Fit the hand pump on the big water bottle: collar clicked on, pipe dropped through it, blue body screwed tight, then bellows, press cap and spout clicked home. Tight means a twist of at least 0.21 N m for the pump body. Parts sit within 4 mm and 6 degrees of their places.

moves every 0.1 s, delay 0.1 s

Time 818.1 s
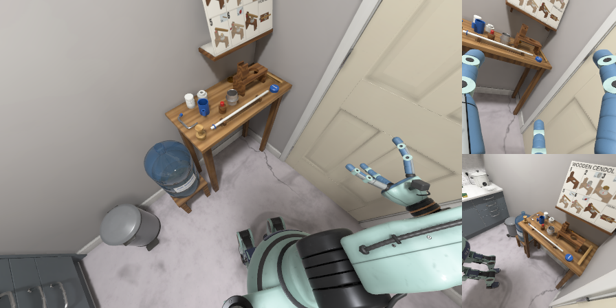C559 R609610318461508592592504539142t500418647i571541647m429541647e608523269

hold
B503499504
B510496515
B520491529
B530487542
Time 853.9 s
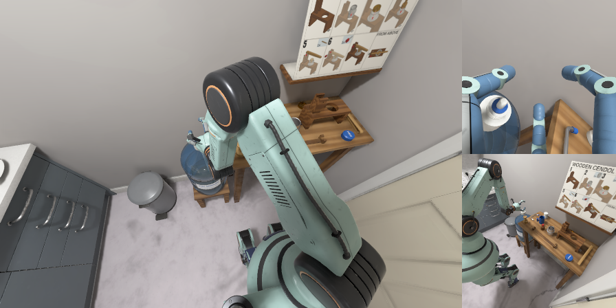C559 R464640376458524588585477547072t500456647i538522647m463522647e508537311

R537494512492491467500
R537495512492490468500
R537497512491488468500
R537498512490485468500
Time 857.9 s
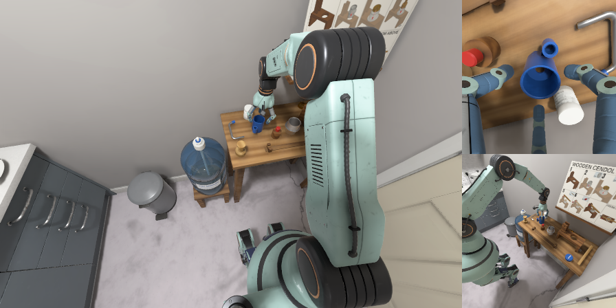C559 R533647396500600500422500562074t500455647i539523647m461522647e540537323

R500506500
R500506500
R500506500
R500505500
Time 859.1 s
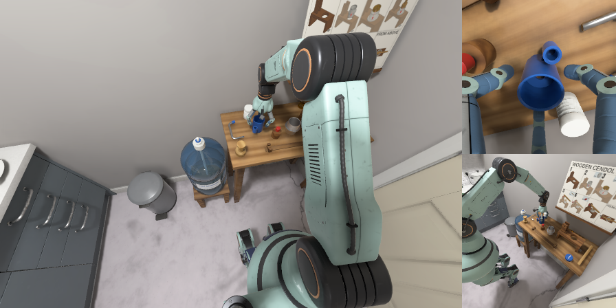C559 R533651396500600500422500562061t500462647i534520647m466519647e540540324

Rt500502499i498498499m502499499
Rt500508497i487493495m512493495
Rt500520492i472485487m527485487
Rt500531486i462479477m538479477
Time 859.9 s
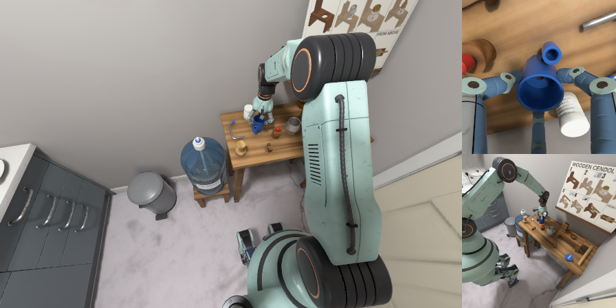C559 R533651396500600500422500562050t500469645i530517646m470516645e540540324

hold
hold
R500494499500499500500
R500486497501497500500
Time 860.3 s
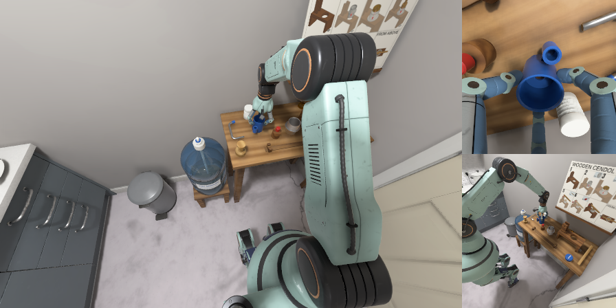C559 R533651396500600500422500562050t500469645i530517646m470516645e540539324

R498475492505492500500
R495466486510485500500
R489465480516479499500
R482469477520475499500
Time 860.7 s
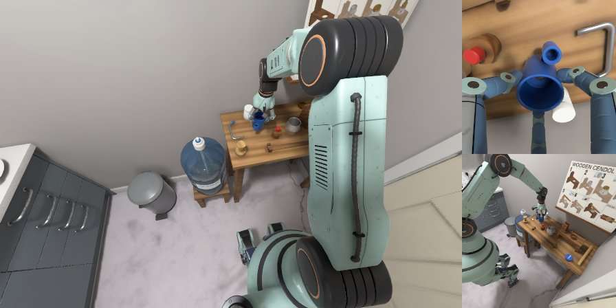C559 R531639392499599512413494548050t500469645i530517646m470516645e540525311

R474475477520472498500
R468479478517470497500
R461483479512468495500
R456486481508467493500
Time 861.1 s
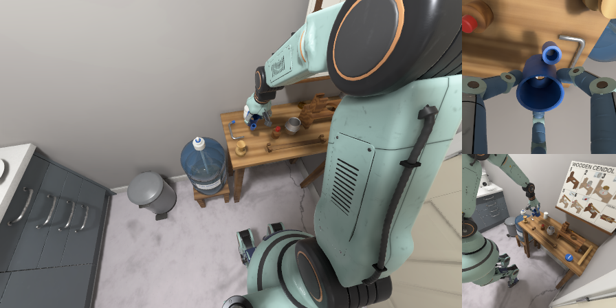C559 R519628383492592537401490504050t500469645i530517646m471516645e538513294

R453490483505465492500
R452494485504465492500
R450497487504465492500
R449499488503464492500
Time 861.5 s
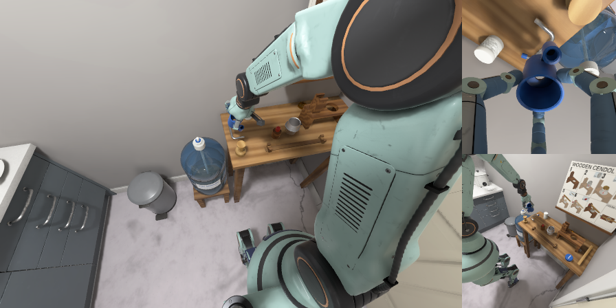C559 R498625376484591539412504453050t500469645i530517646m471516645e534511291

R449503491502465491500
R450506494500466490500
R453509497495468488500
R457511500490471486500
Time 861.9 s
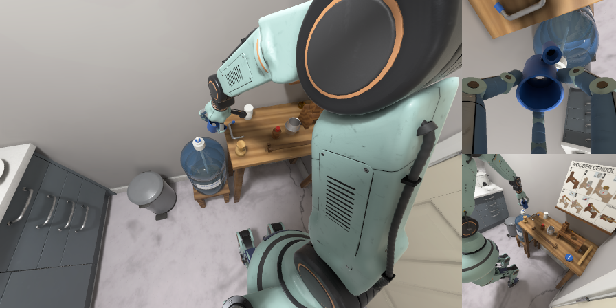C559 R476626372480593530449516415050t500469645i530517646m471516645e525517296

R462514504487474486500
R467516507487477486500i462480478m538481478
R474520509489480489500
R480522509492483492500
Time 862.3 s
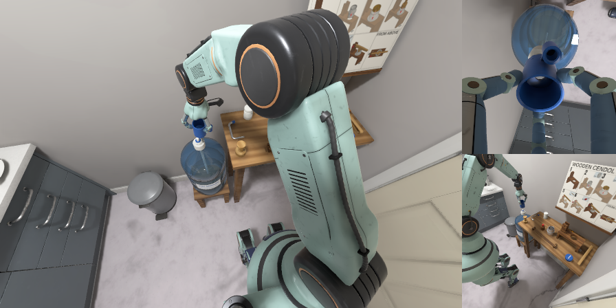C559 R460633373494600506488506401050t500469645i530517646m471517645e510534309

R489519507495489496500
R495514505498494498500
hold
R499501500
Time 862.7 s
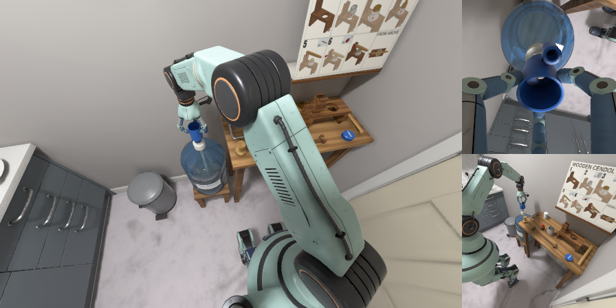C559 R456641375501600499503499400050t500469645i530517646m471517645e505543313

R500500500
hold
hold
R500499500
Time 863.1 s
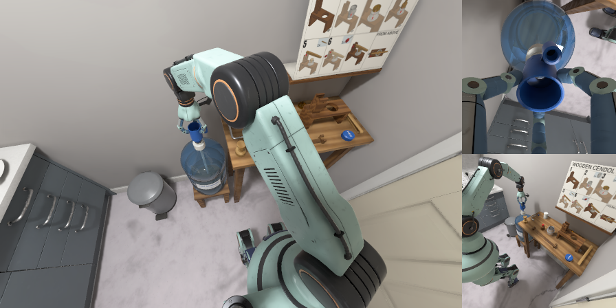C559 R456641375500600500502500400050t500469645i530517646m471517645e505543313

hold
R500499500
hold
R500499500
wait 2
R500501500t500522491i468483484m532485484
R500503500t500516494i474487489m526489489
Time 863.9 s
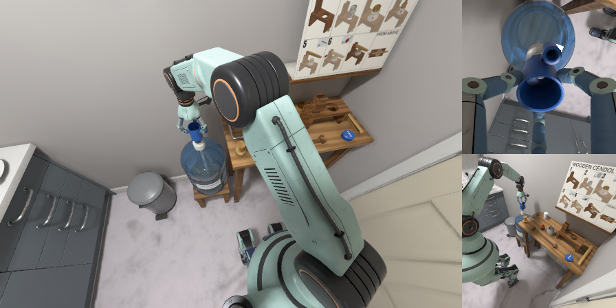C559 R456641375500600500502500400050t500469645i530517646m471517645e505543313

R500505500t500513496i478490492m522491492
R500506499t500511497i481491493m519492494
R500506499t500509498i483492494m517494495
R500505500t500508498i484494495m515495495
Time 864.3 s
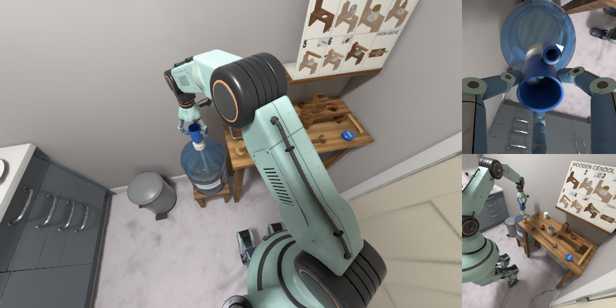C559 R456643375500600500502500400052t500468646i530517646m470517646e505543314

R500505500t500507498i486495496m514495496
R500506500t500506498i487495496m513496496
R500506500
R500506500m512496497
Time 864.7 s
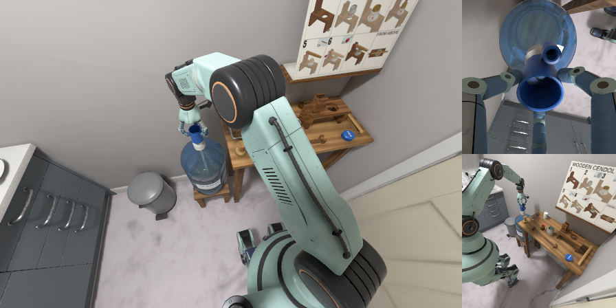C559 R456646375500600500502500400052t500468646i531517646m470518646e504545314

R500505500i488496497
R500505500t500505499
R500505500
R500506500
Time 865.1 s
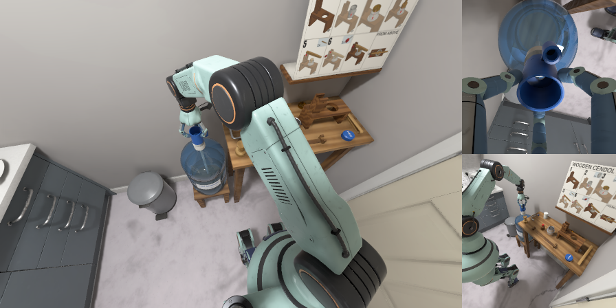C559 R456648375500600500502500400053t500467646i531518646m470518646e504546315

R501506500
R501505500
R500505500
R500506500
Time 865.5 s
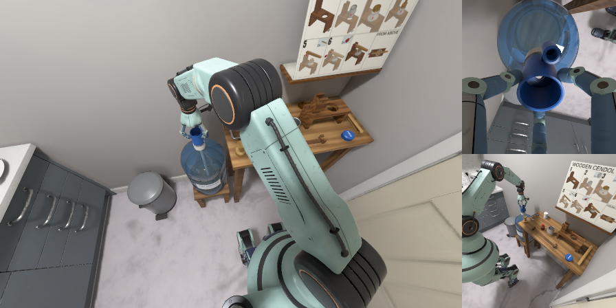C559 R456651375500600500502500400053t500467646i531518646m470518646e504547315

R500506499
R500499500
hold
R500500499
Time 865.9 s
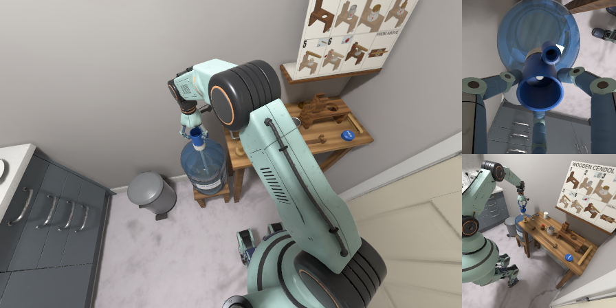C559 R456651375500600500502500400053t500467646i530518646m470518646e504547315

hold
hold
hold
hold
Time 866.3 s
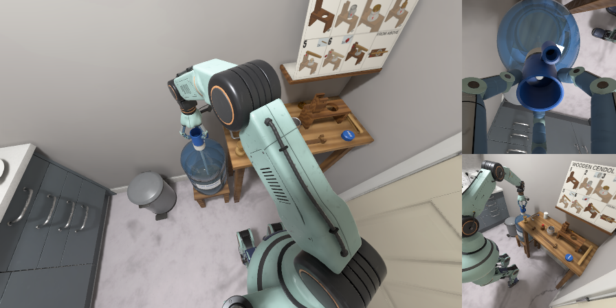C559 R456651375500600500502500400053t500467646i530517646m470517646e504547315

R501500499500504500500
R501501499500523500500t500507498i486495496m514495496
R501503499500543500500t500508498
R501503499500553500500
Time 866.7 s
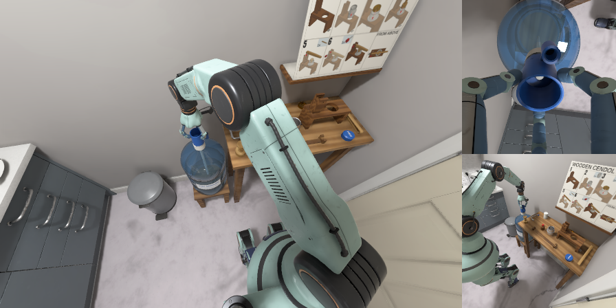C559 R456651375500600500460500408052t500467646i530517646m470517646e504547315

R501502499500556499500
R501502499499556499500i486495496
R501503499500555500500m514494496
R501502499500555500500
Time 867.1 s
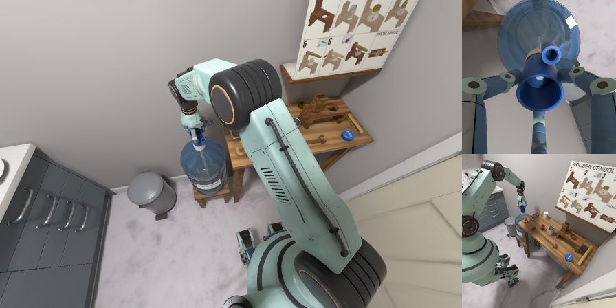C559 R456651375500600500409500458052t500468646i530517646m470518646e504547315

R500502499500556500500
R500503499500556499500
R500502499500556499500
R500502499500556500500
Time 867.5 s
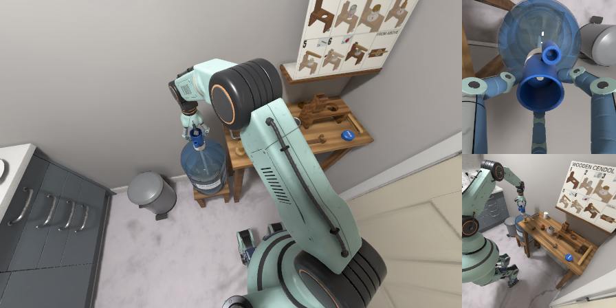C559 R456651375500600500408500539052t500468646i530518646m470518646e504546315

R500502499500555500500
R500502499500555500500
R500503499500555500500
R500502499500556500500
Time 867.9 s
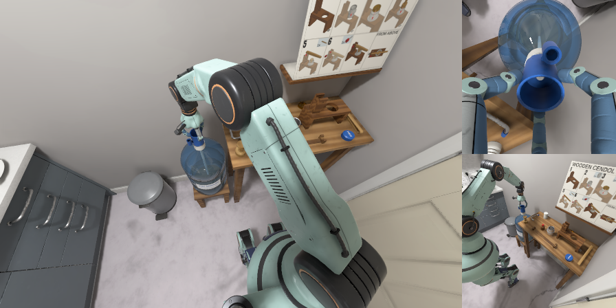C559 R456652374499600501466499594052t500468646i530518646m470518646e504546315

R500502500500555500500
R500503500500555499500
R500502500499556499500
R500502500500555500500
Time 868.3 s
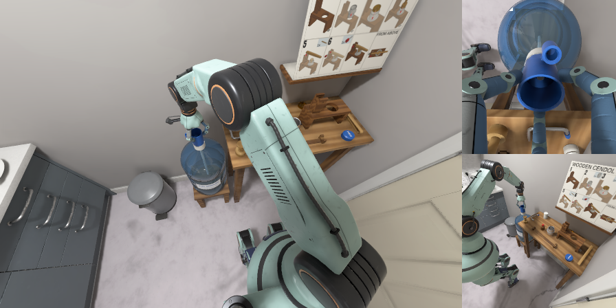C559 R456652374500600501547500588052t500468646i531518646m471518646e504546315

R500503500500555500500
R500502500500556500500
R500502501500556499500
R501502501500555499500
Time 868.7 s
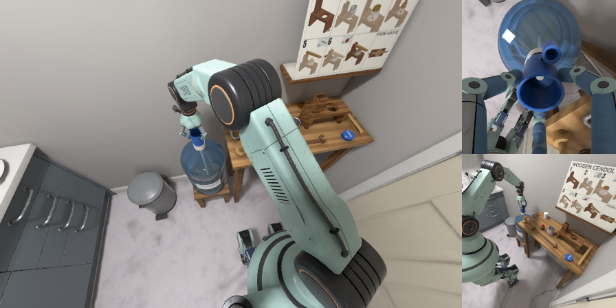C559 R455652375500600501597500526052t500468646i531517646m471518646e503547315

R501502500500556500500i484496496m513493496
R501502500500556500500
R501503500500552499500t500506498i488497497m510495497
R501503500500532499500t500502499i496499499m504499499
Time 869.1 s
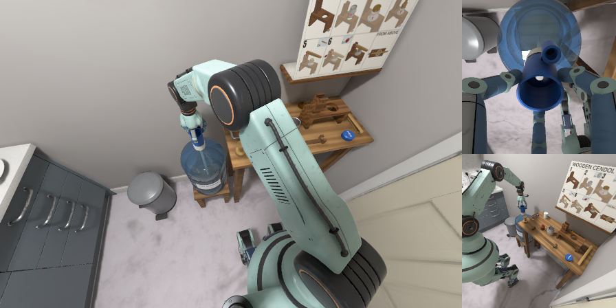C559 R455652375500600501585500448052t500467646i531517646m470517646e503547315

R501502500499512500500t500499500i501501500m499501500
Rt500497500i503502500m498502500
Rt500496500i504503500m496503500
Rt500493500i505504500m495503500
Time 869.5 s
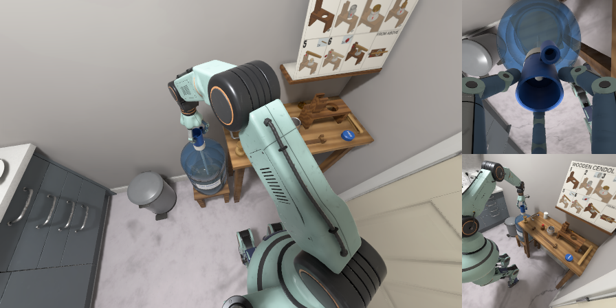C559 R456652375500600500579500439059t500464646i534519646m468519646e503548315

Ri502502500
hold
R499498500500498500500
R499490500500488500500
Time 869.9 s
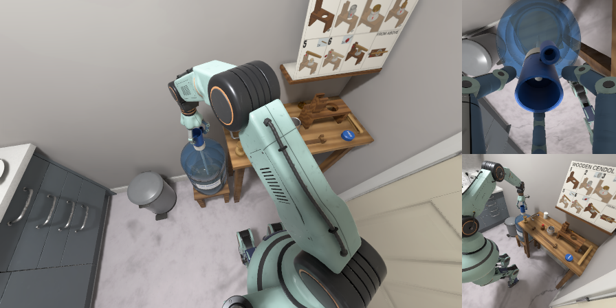C559 R456652375500600500580500440067t500458646i536521646m464521646e503547315

R500482499500475500500t500500501
R500486499500461500500
R500495499500451500500
R500500500500447501500
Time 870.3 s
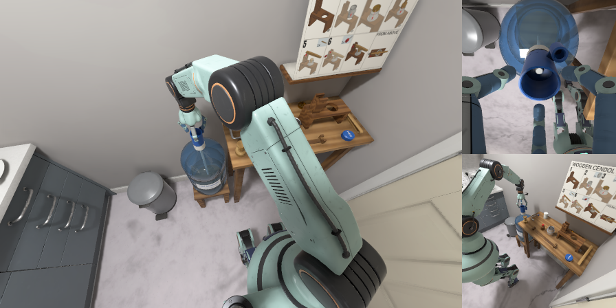C559 R456647375501600500600499490067t500458647i536521646m464521646e504545314

R500500500500446501500
R501500500500445500500
R501500499500445500500
R500500499500446500500
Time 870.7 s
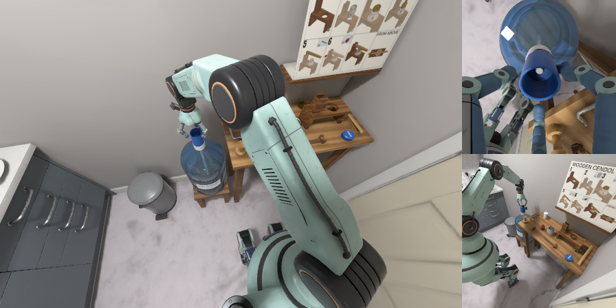C559 R456647374500600501568499574067t500458647i536521646m464521646e504544314

R500500500500446501500
R501501500499446500500
R501500500499446500500
R501500500500445500500
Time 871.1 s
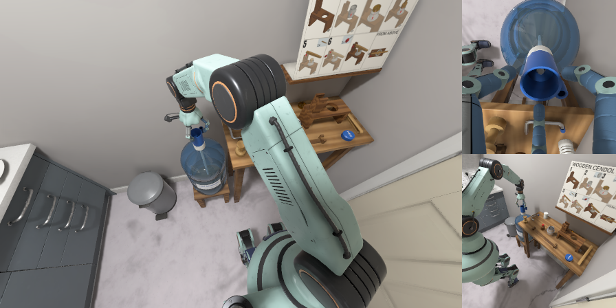C559 R456647374500600500503500600067t500458647i536521646m464521646e505544314

R501500501500445501500
R501500500500446500500
R500500500500447500500
R500500500500446500500
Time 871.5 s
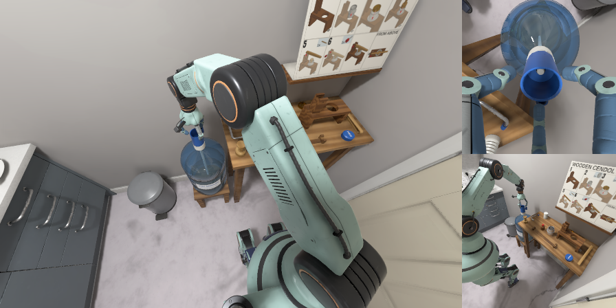C559 R456647374499600501429499570067t500458647i536521646m464521646e505544314

R500501501499445500500
R500500501499445500500
R500500501500446501500
R500500501500447501500
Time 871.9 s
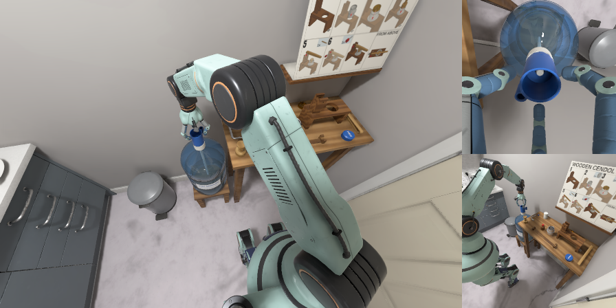C559 R456647375499600500401499485067t500458647i536521646m464521646e505544314

R500500501500446500500
R499500501500445500500
R499500500500445500500
R500500500500446500500
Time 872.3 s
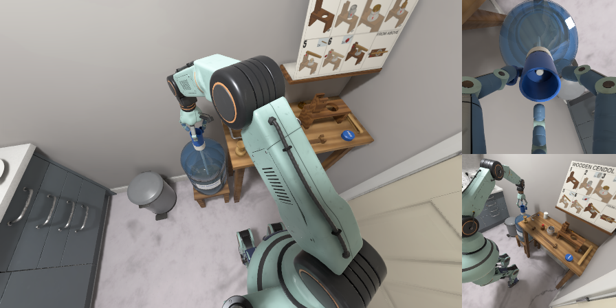C559 R456647375500600500444500417067t500458647i536521646m464521646e504545314

R500500500500446501500
R499500500500445501500
R499501500500449500500
R499509499500459500500
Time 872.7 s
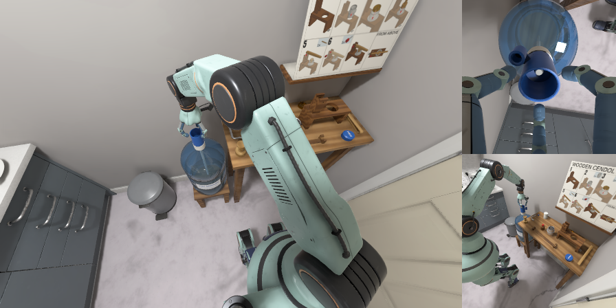C559 R456647375500600500511500401067t500458647i536521646m464521646e504545314

R500520500500471500500
R500534500500483500500
R500541500500491500500
R500528500
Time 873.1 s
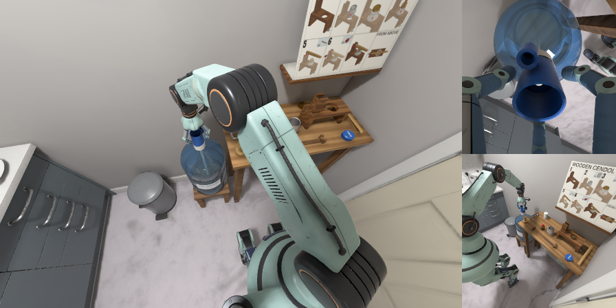C559 R456660375501600500540499408067t500458647i536521646m464521646e502552317

R500509500
R500500500
hold
Rt500507500i495497501m505497501
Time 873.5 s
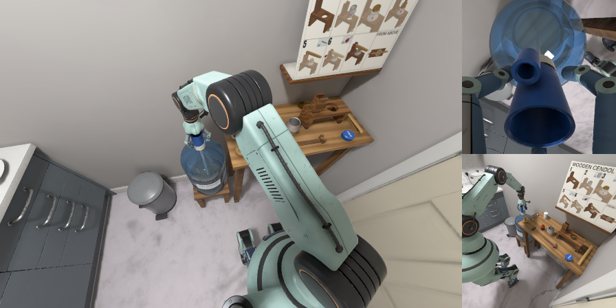C559 R456663375501600500541500409067t500458647i536521646m464521646e501553318

Rt500512500i490494501m510494501
R499500501t500505499i494496500m507496500
Rt500506498i493496498m507495498
R500500500500503500500t500514495i483490493m516490493
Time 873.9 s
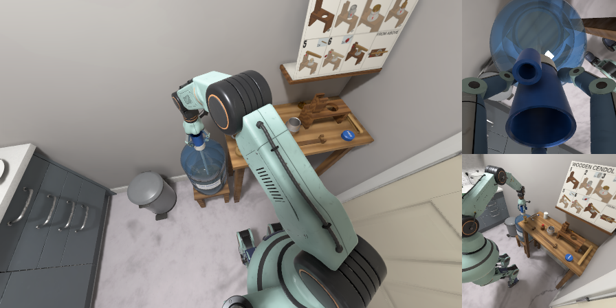C559 R456663375501600500541500409054t500466646i531518647m470518647e501554318

R500501501500522500500t500522492i474484487m525485488
R501502501500543500500t500522492i473484487m526484488
R501502500501553500500m525484488
R502502500501555500500
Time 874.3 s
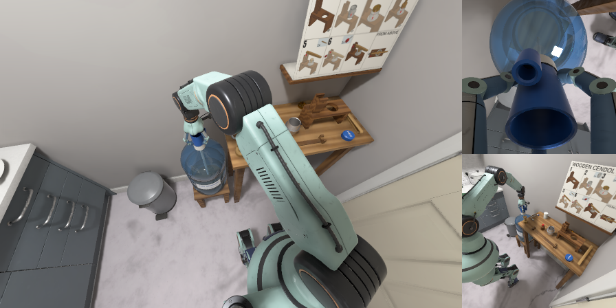C559 R456663375500600500478500403051t500467646i529517646m471517646e501553318

R502502500500555500500
R502502500499554499500
R502502500499555499500
R502502499500555499500
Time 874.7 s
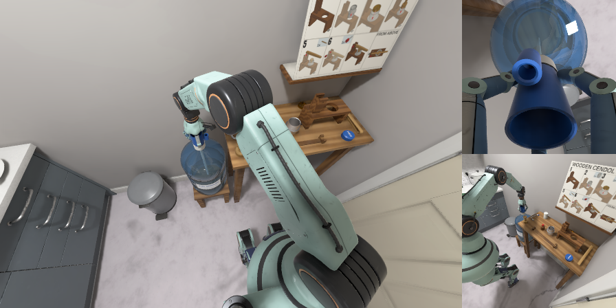C559 R456663375500600500413500451051t500468646i529518646m471517646e502553318

R502502499500554499500
R501502498500554500500
R501502498500555500500
R501502498500555499500
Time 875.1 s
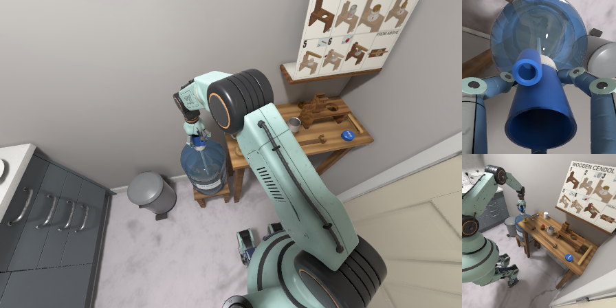C559 R456663375499600500405499530051t500468646i529518646m471517646e502553318

R501502498500555499500
R501502498499554500500
R500502498499555500500
R500502498500555499500
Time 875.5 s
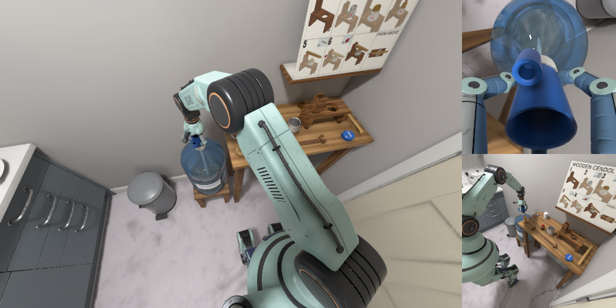C559 R456663375499600500449499586051t500468646i529518646m471518646e502552318

R500502498500554499500
R499502498500555500500
R499502498499554500500
R499502499499555500500
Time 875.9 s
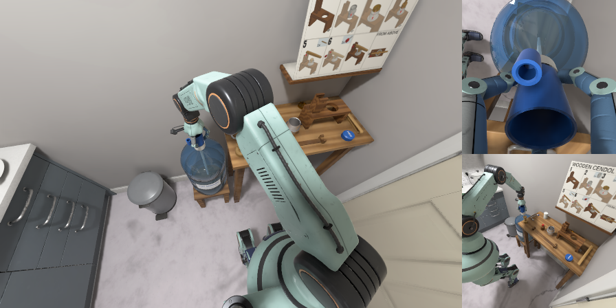C559 R456664375499600501537500593051t500468646i529518646m471518646e501553317

R499502499500555499500
R499502499500555499500
R499502499500555500500
R499502500500555500500
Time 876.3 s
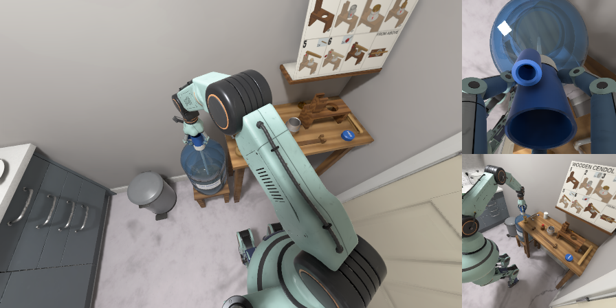C559 R455664375500600501590500545051t500468646i529518646m471518646e501553318

R499502500500555500500
R499502500500555500500
R499502501499555500500
R500502501499551500500t500515495i480487492m519488492
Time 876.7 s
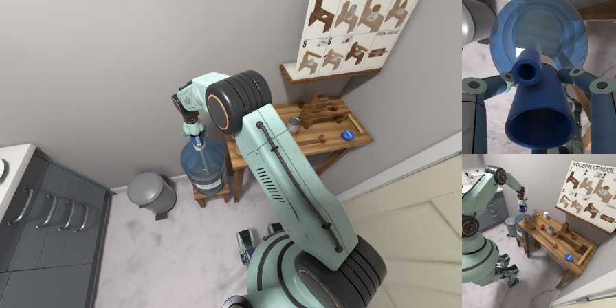C559 R455664375500600500593500464051t500468646i529518646m471518646e501554318

R500501500500532500500t500505499i493495498m507496498
Rt500499500i501500500m499500500
R499502500t500497500i502502500m497501500
Rt500495500i504502500m496502500
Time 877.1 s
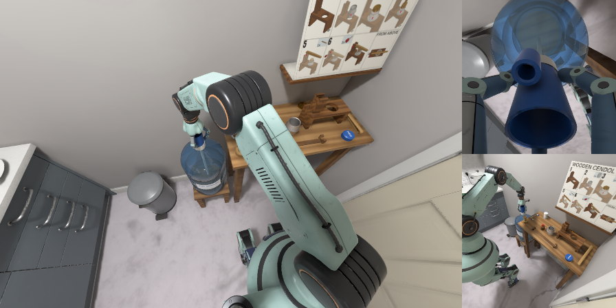C559 R455664375500600500580500440056t500465646i532519646m469519646e501554318

Rt500493500i505503500m494503500
R500500500m496502500
Ri502501500
R500496500
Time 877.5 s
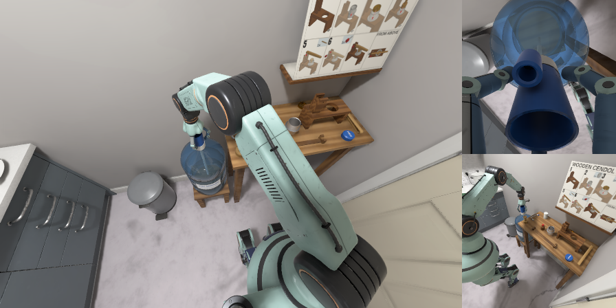C559 R455664375500600500580500440067t500459646i536521646m465521646e501554318

R500476500500497500500
R500457500500493500500
R500458499500487500500
R500472499500479500500
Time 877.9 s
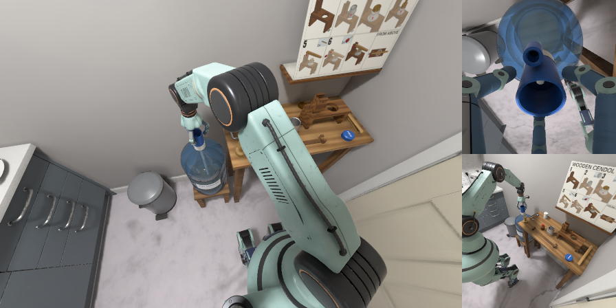C559 R455650375500600501586501449067t500459646i536521646m465521646e503546315

R500487500500465499500
R500496500500454500500
R500500499499449500500
R500500499499449500500
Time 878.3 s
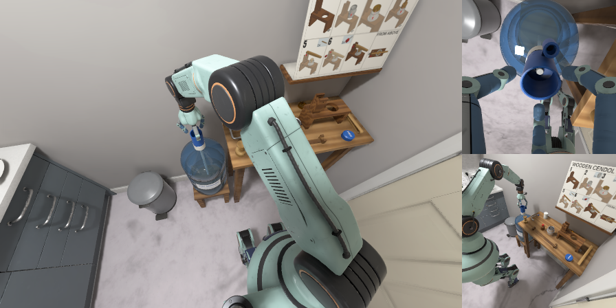C559 R455647375500600501600500509067t500459646i536521646m464521646e504545314

R500501499500448500500
R501500499500448501500
R501500499500448501500
R501502499500451500500
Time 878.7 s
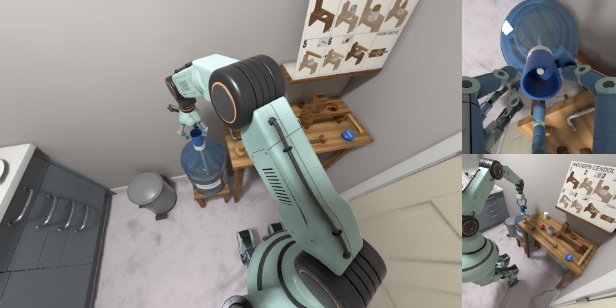C559 R456647374499600501556500583067t500459646i536521646m464521646e504544314

R500510499500460500500
R500520500500472500500
R501534500500483500500
R501541500500490500500
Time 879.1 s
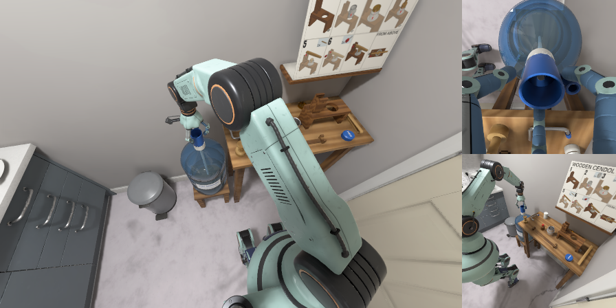C559 R456655374500600501523499597067t500459646i536521646m464521646e503548316

R500528500
R500509500500499500500
hold
R500500500
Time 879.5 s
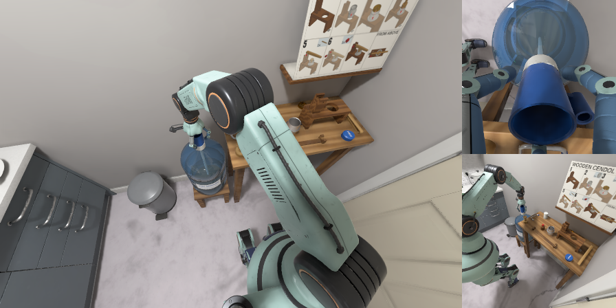C559 R456663374500600501519500598067t500459646i536521646m464521646e502552317

Rt500505500i495497500m504497500
R500500500t500511500i490494500m510494500
Rt500508500i493496500m506496500
Rt500503499i494496498m505497498
